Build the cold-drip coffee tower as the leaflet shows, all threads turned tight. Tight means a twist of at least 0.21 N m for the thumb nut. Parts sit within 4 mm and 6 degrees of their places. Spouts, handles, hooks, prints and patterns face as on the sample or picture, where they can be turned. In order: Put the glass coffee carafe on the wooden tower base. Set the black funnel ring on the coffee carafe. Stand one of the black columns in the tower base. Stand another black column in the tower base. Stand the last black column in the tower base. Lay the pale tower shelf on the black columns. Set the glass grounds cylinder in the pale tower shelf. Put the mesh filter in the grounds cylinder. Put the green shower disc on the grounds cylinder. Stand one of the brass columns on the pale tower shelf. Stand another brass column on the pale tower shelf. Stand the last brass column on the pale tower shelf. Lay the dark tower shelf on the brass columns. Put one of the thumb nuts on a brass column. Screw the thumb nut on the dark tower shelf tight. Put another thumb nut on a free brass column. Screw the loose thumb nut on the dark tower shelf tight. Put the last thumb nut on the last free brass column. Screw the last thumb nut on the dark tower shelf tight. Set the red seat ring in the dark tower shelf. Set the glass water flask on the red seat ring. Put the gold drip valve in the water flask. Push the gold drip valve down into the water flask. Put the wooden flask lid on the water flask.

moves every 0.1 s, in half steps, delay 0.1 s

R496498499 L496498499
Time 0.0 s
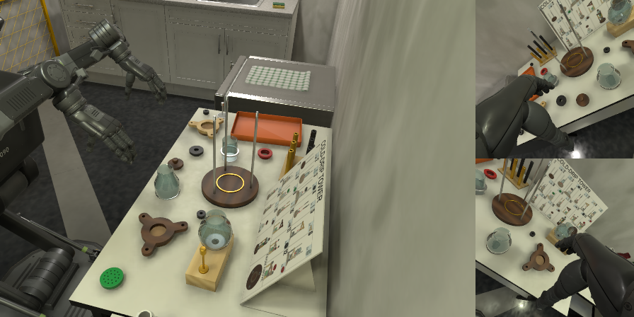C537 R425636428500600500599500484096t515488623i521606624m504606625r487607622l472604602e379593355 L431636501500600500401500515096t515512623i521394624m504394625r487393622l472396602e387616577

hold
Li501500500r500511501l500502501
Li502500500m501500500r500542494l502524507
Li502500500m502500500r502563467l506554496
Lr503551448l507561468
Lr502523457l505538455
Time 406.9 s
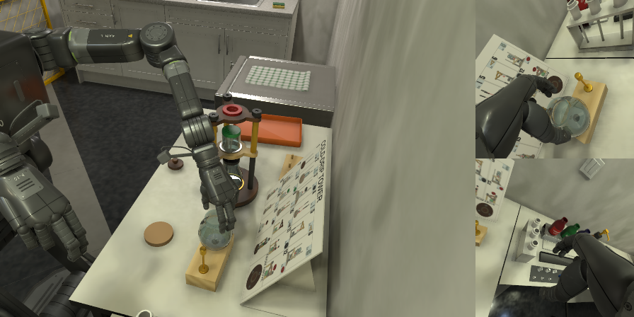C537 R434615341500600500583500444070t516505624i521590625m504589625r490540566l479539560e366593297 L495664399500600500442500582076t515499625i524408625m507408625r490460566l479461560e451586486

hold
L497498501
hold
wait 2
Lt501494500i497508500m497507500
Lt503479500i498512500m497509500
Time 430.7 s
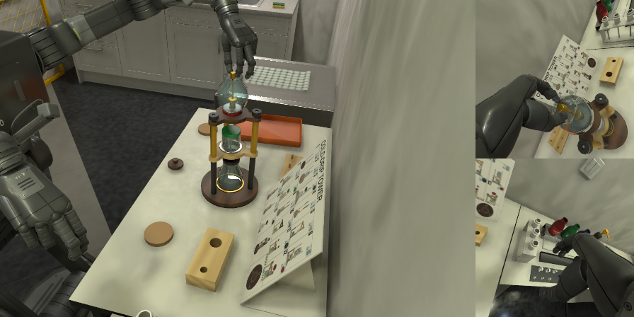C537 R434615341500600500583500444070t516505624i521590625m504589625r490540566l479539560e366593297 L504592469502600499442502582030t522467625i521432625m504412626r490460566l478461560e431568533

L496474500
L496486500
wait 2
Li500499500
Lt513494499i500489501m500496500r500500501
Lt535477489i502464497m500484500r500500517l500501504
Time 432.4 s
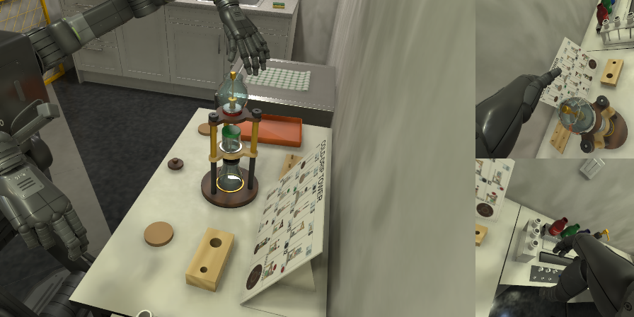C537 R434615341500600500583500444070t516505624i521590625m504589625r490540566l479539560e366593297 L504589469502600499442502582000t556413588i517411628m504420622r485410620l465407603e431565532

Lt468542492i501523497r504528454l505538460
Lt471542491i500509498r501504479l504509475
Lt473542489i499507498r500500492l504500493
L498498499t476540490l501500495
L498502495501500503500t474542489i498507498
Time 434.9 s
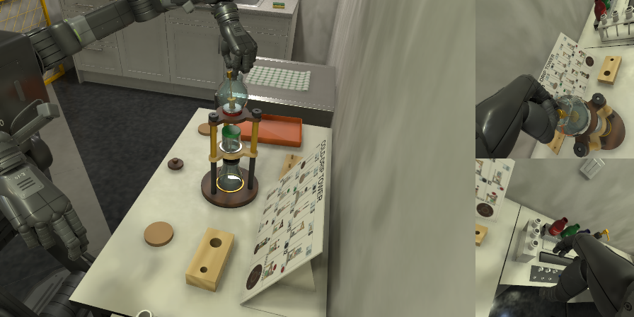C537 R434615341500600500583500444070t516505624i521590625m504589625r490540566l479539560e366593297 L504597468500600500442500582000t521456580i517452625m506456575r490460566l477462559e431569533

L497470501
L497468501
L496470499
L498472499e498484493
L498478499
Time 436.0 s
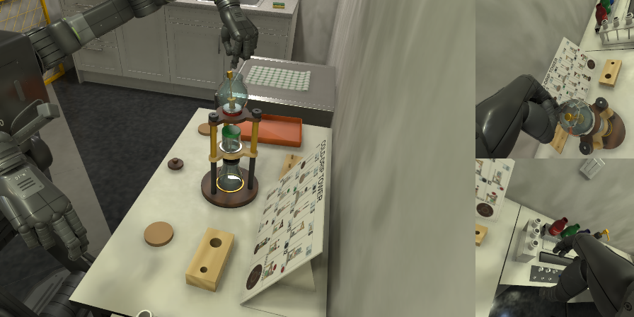C537 R434615341500600500583500444070t516505624i521590625m504589625r490540566l479539560e366593297 L503590468500600500442500581000t521456580i517452624m506456575r490460566l477462559e431566532

L483512511
L489512507499500502500
L495508502
Li500499500
hold
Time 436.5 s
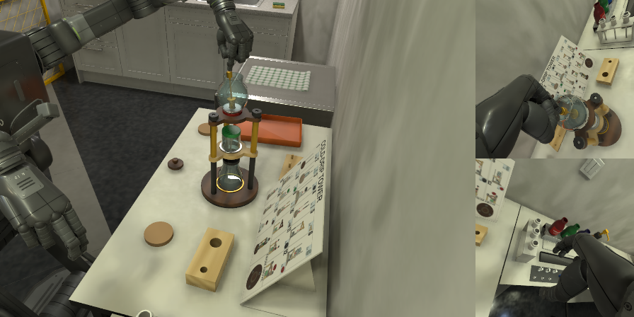C537 R434615341500600500583500444070t516505624i521590625m504589625r490540566l479539560e366593297 L501592470500600500442500581000t521456580i517454624m506456575r490460566l477462559e429567534

hold
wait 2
L497502501
hold
hold
Li499496502
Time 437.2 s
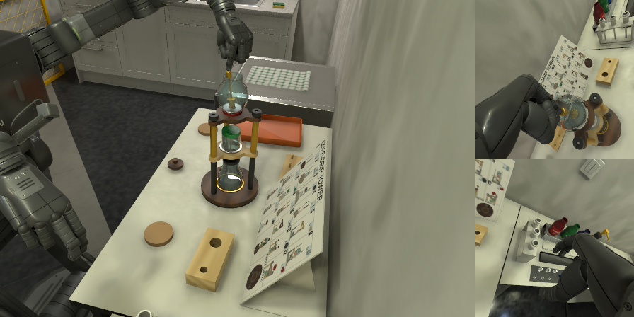C537 R434615341500600500583500444070t516505624i521590625m504589625r490540566l479539560e366593297 L501592470500600500442500581000t521457581i518455623m506456575r490460566l477462559e429567534

L500502500i499495502
L503502497i499494502
L506504496i499493502
L508504496
L508504496i499495501
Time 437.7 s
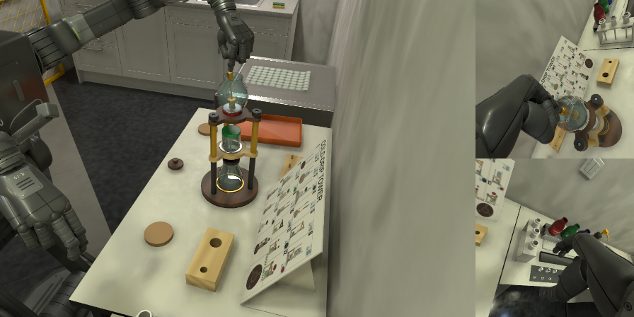C537 R434615341500600500583500444070t516505624i521590625m504589625r490540566l479539560e366593297 L502592469500600500442500582000t521456580i517453624m506456575r490460566l477462559e430567533

L508502496i498493502
L506502496
L503504497
L501504498
Li499498500
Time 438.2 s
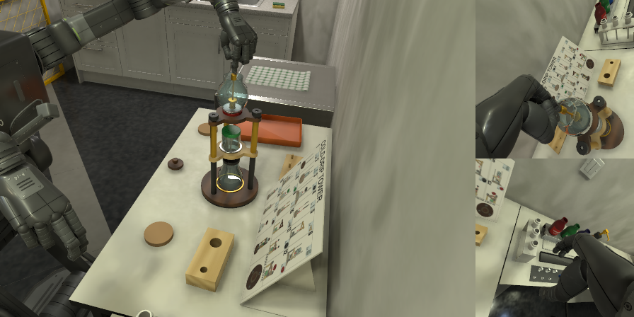C537 R434615341500600500583500444070t516505624i521590625m504589625r490540566l479539560e366593297 L503592468500600499442500582000t521456580i517448626m506456575r490460566l477462559e431567532

Li500499500
Li500501500
Li499498501
Li499498501
L499504502
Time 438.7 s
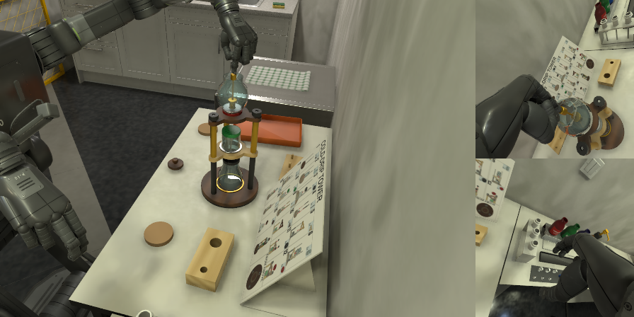C537 R434615341500600500583500444070t516505624i521590625m504589625r490540566l479539560e366593297 L504592468500600500442500582000t521456580i517451625m506456575r490460566l477462559e431567532

L499508502
L499512502503500499500i500499500
L499520504i499498501
L499524504i499497501
L500526504i499496502
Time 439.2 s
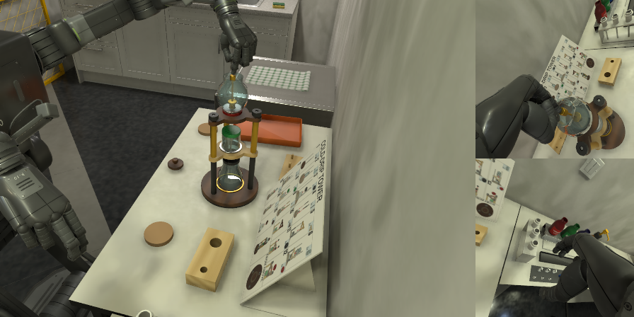C537 R434615341500600500583500444070t516505624i521590625m504589625r490540566l479539560e366593297 L503594468500600500442500582000t521456580i517452624m506456575r490460566l477462559e431568532

L501524503i499497501
L501522503i500499500
L499518504
L499514504
Li499497501
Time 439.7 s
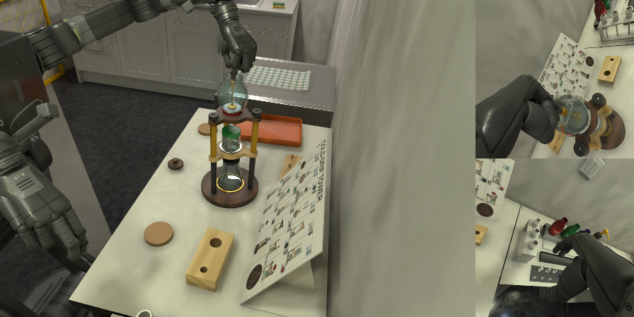C537 R434615341500600500583500444070t516505624i521590625m504589625r490540566l479539560e366593297 L504598468501600500442500582000t521457580i518455624m506456575r490460566l477462559e431569533

Li499498501
Li499496501
Li499495501
L499508504i499496501
L499504504i499494502
L499500504i498492503
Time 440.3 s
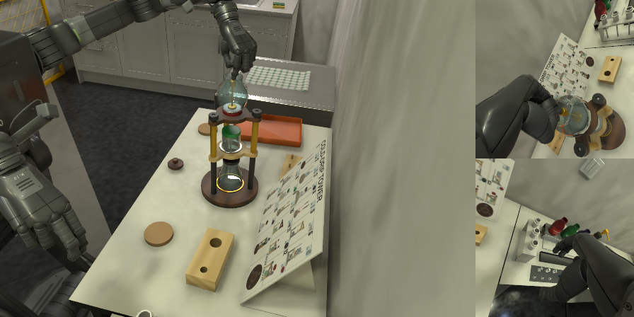C537 R434615341500600500583500444070t516505624i521590625m504589625r490540566l479539560e366593297 L504598468501600500442500582000t521456580i517453624m506456575r490460566l477462559e431569533

L499494504
L499486502i499495501
L500474500i500503499
L498468499i501505499
L496470499i501505499
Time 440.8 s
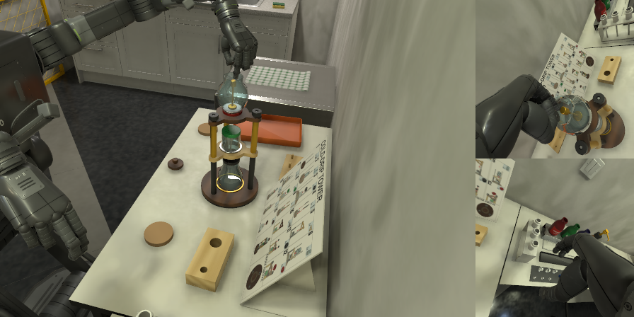C537 R434615341500600500583500444070t516505624i521590625m504589625r490540566l479539560e366593297 L504594468500600500442500581000t521456580i517448626m506456575r490460566l477462559e432568532

L496480500
hold
hold
hold
Li500499500
Lt499500511i499488503m500500506
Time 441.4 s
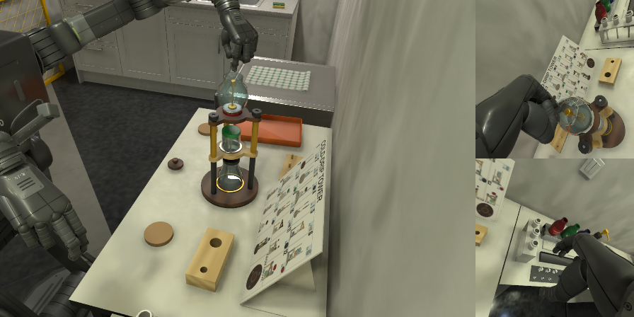C537 R434615341500600500583500444070t516505624i521590625m504589625r490540566l479539560e366593297 L504591468500600501442500581000t521456580i517452625m506456575r490460566l477462559e432567531

Lt497510532i500469505m499493526
Lt495535543i503452502m499468545l501499500
Lt495553530i505460498m500444541
Lt497545511i504476496m501451522
Lt499524499i503486496m501468505l501500500
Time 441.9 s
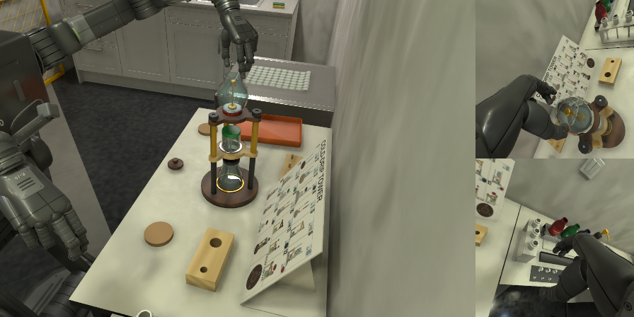C537 R434615341500600500583500444070t516505624i521590625m504589625r490540566l479539560e366593297 L504591468500600501442500581082t516503625i521405627m506408625r490460566l478461559e432567531

Lt499509498i503489497m501486500
Lt500503499m500493500
hold
L493496502t500496501i500504501m500504500
L478492509t500491501i500511501m500510500
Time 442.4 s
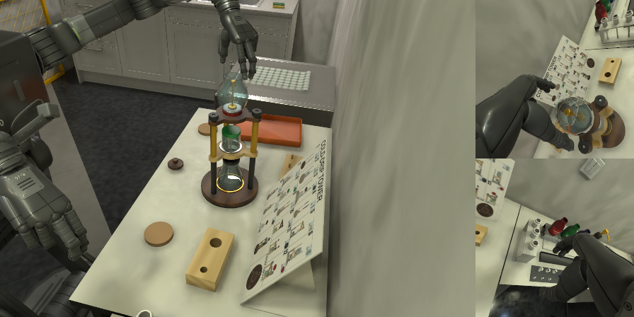C537 R434615341500600500583500444070t516505624i521590625m504589625r490540566l479539560e366593297 L504591468500600501442500582096t515511623i524396625m506395626r490460566l479461559e432567532

L457486518500502500500t500486501i500512501m500511500e474496531
L431482532500506500500t500487501i500510500m500511500e459500549
L415490539501508498500t500488500i500510500m500512500e448512560
L415514539501508498500t500488500i500510500m500512500
L425540536500508500500t500489500i500510500m500512500
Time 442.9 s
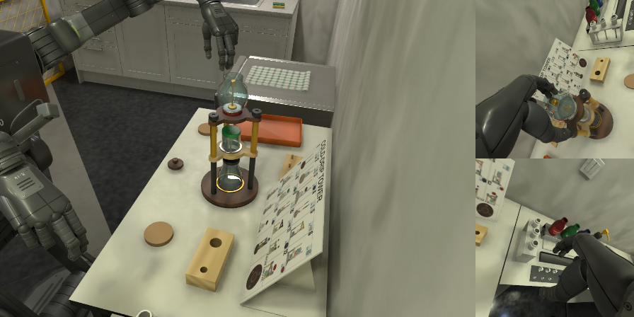C537 R434615341500600500583500444070t516505624i521590625m504589625r490540566l479539560e366593297 L487590476502600501446500584062t515491625i524415626m506414626r490460566l479461559e421569544

L434566533t500489500i500510500m500512500
L443584532499504502500t500499500i500500499m500501500
L452592531i500501500m500501500
L459598530t500498500i500504500m500503500
L462600527t500497499i500503500m500503499
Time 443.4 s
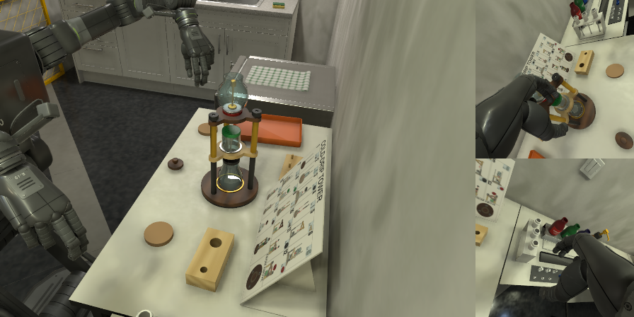C537 R434615341500600500583500444070t516505624i521590625m504589625r490540566l479539560e366593297 L473612484501600501449500586048t515485625i524422626m506422626r490460566l479461559e407582556

L464600523499502502500t500499500m500501500
L463600520t499500500i500501500m500501500
L461602520499502502500t500495500i500504500m500503500r500500499
L460602517500504500500t500497500i500502500m500502500r501500500
L460602517500504500500t500499500m501500500r500500501
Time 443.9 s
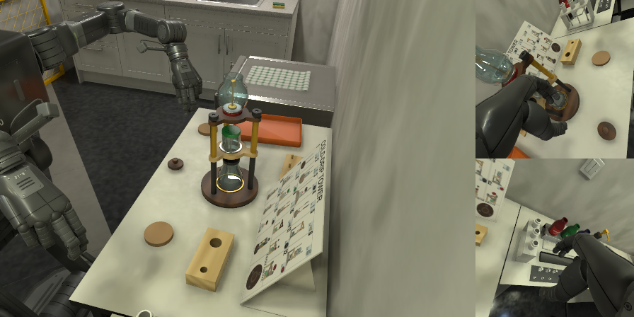C537 R434615341500600500583500444070t516505624i521590625m504589625r490540566l479539560e366593297 L463639490500600500450500587039t515480624i524426625m506426625r490460566l479461559e394590562

L463602514t500501500m500499500r500500501
L467602514500502500500
L472604511500504500500
L478606509
L483604506500502500500
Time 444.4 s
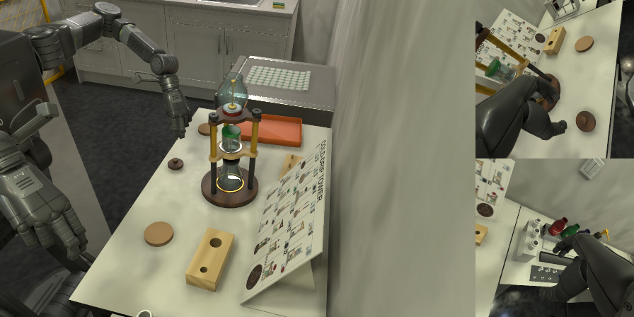C537 R434615341500600500583500444070t516505624i521590625m504589625r490540566l479539560e366593297 L455667493500600500453500588041t515481624i524426625m506425625r490460566l479461559e391592563

L488596504
L493574502
L498548499
L498522499
hold
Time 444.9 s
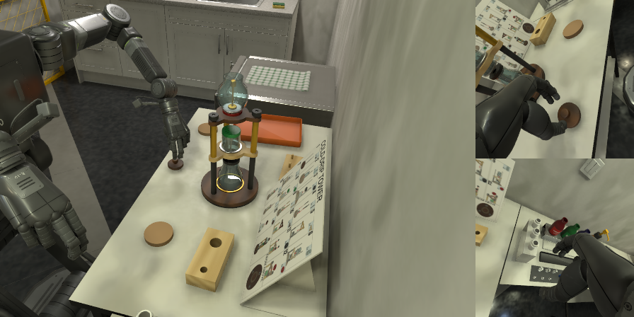C537 R434615341500600500583500444070t516505624i521590625m504589625r490540566l479539560e366593297 L453684494500600500453500588041t515481624i524426625m506425625r490460566l479461559e397594561

hold
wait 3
L501498498
L503498497
hold
hold
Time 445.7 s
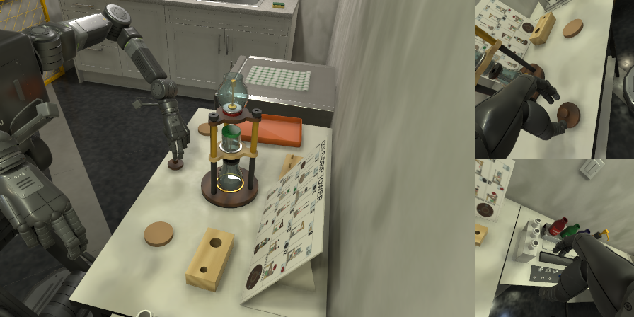C537 R434615341500600500583500444070t516505624i521590625m504589625r490540566l479539560e366593297 L454684494500600500453500588041t515481624i524426625m506425625r490460566l479461559e397594561

hold
L500516500
L498532499
L498538499
L500534500
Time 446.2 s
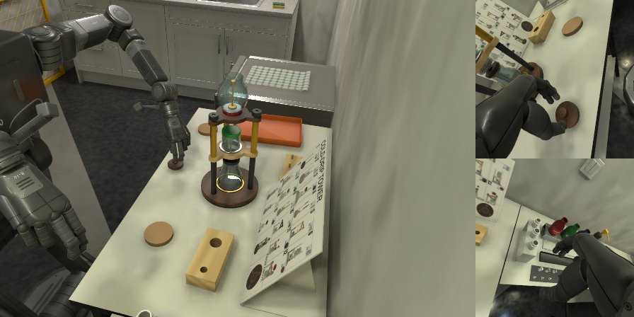C537 R434615341500600500583500444070t516505624i521590625m504589625r490540566l479539560e366593297 L453688494500600500453500588041t515481624i524426625m506425625r490460566l479461559e400595560

L500520500
hold
hold
hold
Lt500493501i498503501m498503501
Lt500492500i499506499m498506498
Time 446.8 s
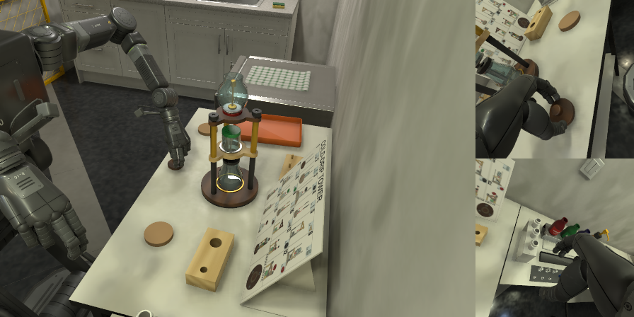C537 R434615341500600500583500444070t516505624i521590625m504589625r490540566l479539560e366593297 L453692494500600500453500588041t515481624i524426625m506425625r490460566l479461559e401596559

Lt500492500i500507499m498506498
Lt501491499i501507499m499506498
Lt501491500i500506499m500506498
Lt501491499i499506498m500506497
Lt501491499i499506498m500506497
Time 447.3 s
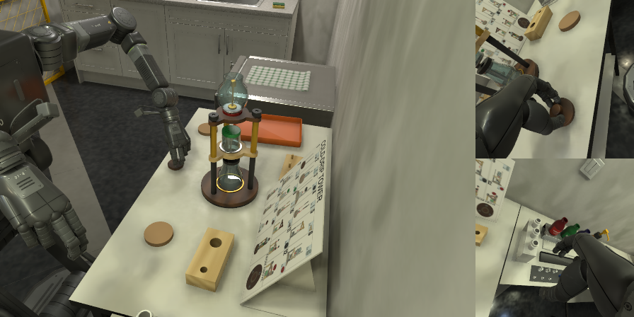C537 R434615341500600500583500444070t516505624i521590625m504589625r490540566l479539560e366593297 L453692494500600500453500588018t516468625i523435624m504435623r490460566l479461559e401596559

Lt501489497i499506498m500506497
Lt500488497m501506497
Lt500488497
Lt499488497i500506498
Lt498488497
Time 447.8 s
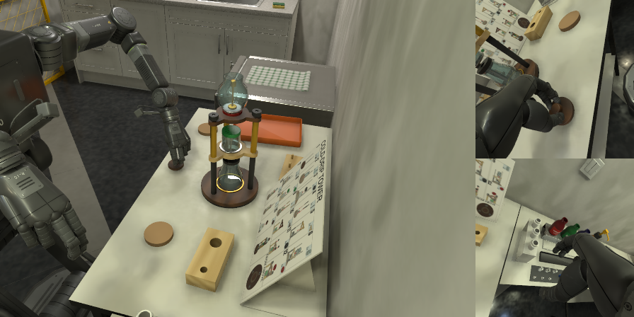C537 R434615341500600500583500444070t516505624i521590625m504589625r490540566l479539560e366593297 L453692494500600500453500588014t516466625i523436624m504439620r490460566l479461559e401596559

hold
L501490498
L501472498
L503446499
L505420498
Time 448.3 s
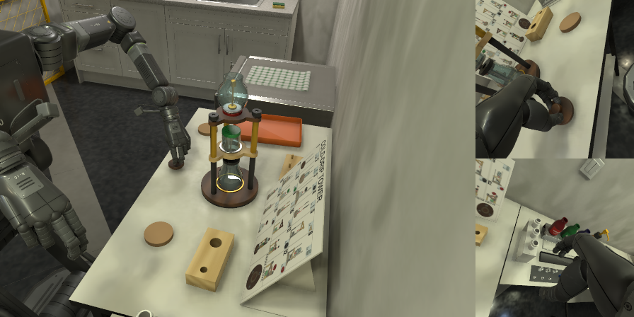C537 R434615341500600500583500444070t516505624i521590625m504589625r490540566l479539560e366593297 L454688494500600500453500588014t514466625i523437623m505438621r490460566l479461559e398595560

L509400493
L512392490
L519392488
L525394486
L529394485
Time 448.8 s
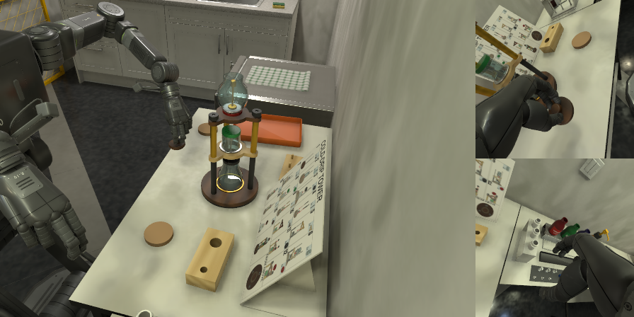C537 R434615341500600500583500444070t516505624i521590625m504589625r490540566l479539560e366593297 L457662492500600500453500588014t514466625i523437623m505438620r490460566l479461559e392592562

L532396484
L534398483
L535396479499500502500
L537396480
Re501500498 L537400482e546474481
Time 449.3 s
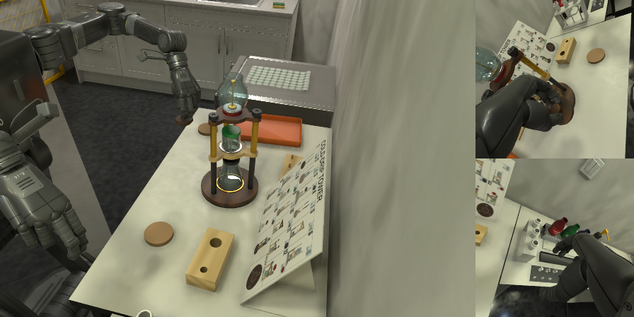C537 R434615341500600500583500444070t516505624i521590625m504589625r490540566l479539560e366593297 L466635488499600500453500588014t514466625i523437623m505438620r490460566l479461559e400589560

L539398482502502501500
L539398482
L539400480
L539400480500502500500
L542398477e551454459
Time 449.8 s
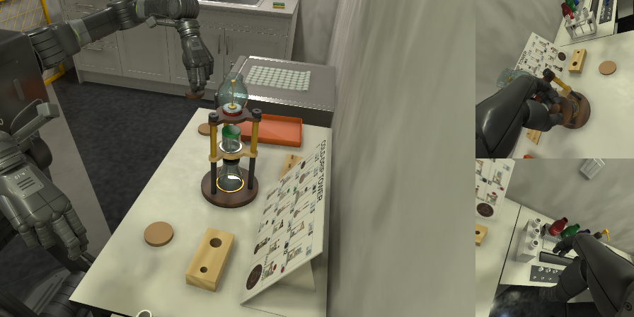C537 R434615341500600500583500444070t516505624i521590625m504589625r490540566l479539560e366593297 L476609483499600500454499589014t514466625i523437623m505438620r490460566l479461559e413581552

L545402476499502502500
L550410474499500502500
L557424468499498502500
L564450460
L572476454500498500500
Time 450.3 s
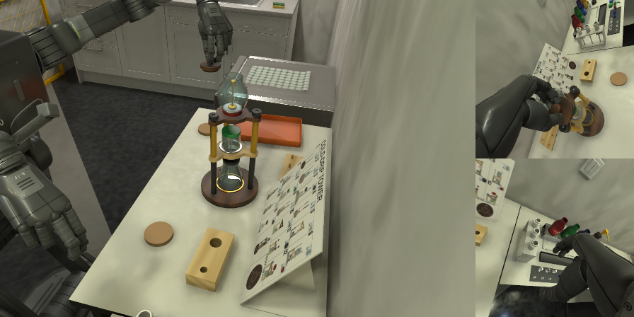C537 R434615341500600500583500444070t516505624i521590625m504589625r490540566l479539560e366594297 L490586476497600500454499589014t514466625i523437623m505438620r490460566l479461559e428570538

L565502458e541482441
L550512469501498498500
L528512483
hold
hold
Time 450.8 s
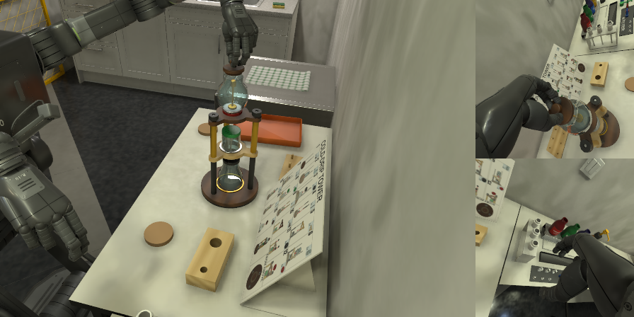C537 R434615341500600500583500444070t516505624i521590625m504589625r490540566l479539560e366594297 L503587468497600500453498588014t514466625i523437623m505438620r490460566l479461559e435567528

L497498501
hold
hold
L498498499504500501500
L496496499508500503500
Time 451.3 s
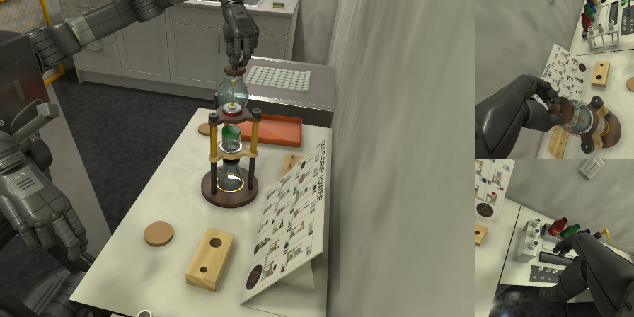C537 R434615341500600500583500444070t516505624i521590625m504589625r490540566l479539560e366594297 L504588468497600500453498588014t514466625i523437623m505438620r490460566l479461559e435567527

L494496498509500503500
L496496499510500502500
hold
L498498499502500501500
L497502501
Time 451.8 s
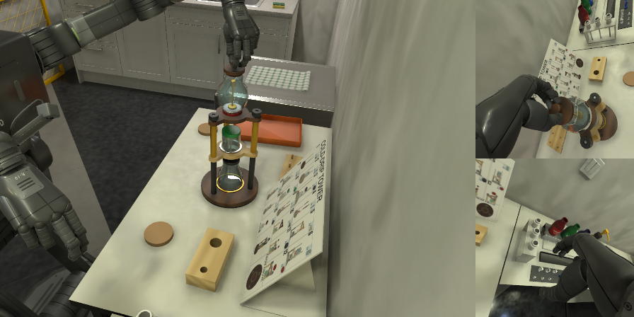C537 R434615341500600500583500444070t516505624i521590625m504589625r490540566l479539560e366594297 L503587468495600507453492588014t514466625i523437623m505438620r490460566l479461559e436565525

L497506501
L497506501
L498506499
L498506499
L497508501
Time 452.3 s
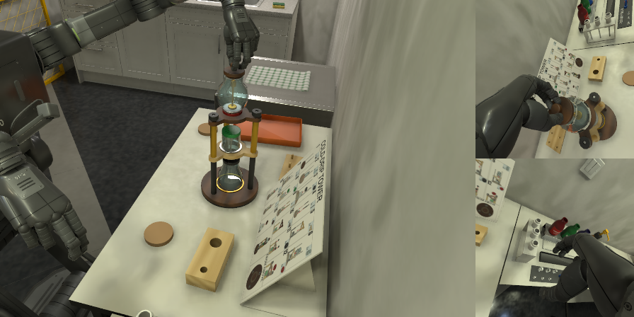C537 R434615341500600500583500444070t516505624i521590625m504589625r490540566l479539560e366594297 L503589468495600507453491588014t514466625i523437623m505438620r490460566l479461559e436567525

L497508501
L497508501
L498496499
hold
hold
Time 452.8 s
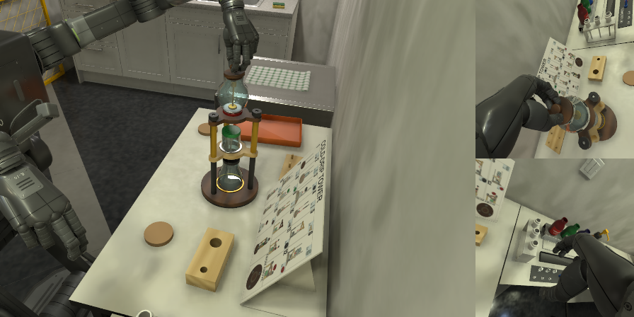C537 R434615341500600500583500444070t516505624i521590625m504589625r490540566l479539560e366594297 L503590468495600507453492588013t513466625i523438623m505439620r490460566l479461559e436567525

hold
hold
hold
L497490501
L497484501
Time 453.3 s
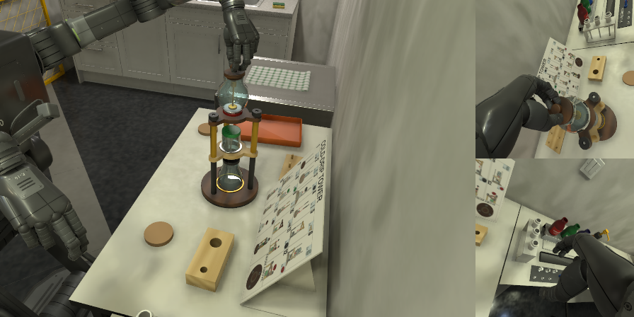C537 R434615341500600500583500444070t516505624i521590625m504589625r490540566l479539560e366594297 L503590468495600507453491588013t513466625i523437623m505439620r490460566l479461559e436567525

hold
hold
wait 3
L495498502
hold
hold
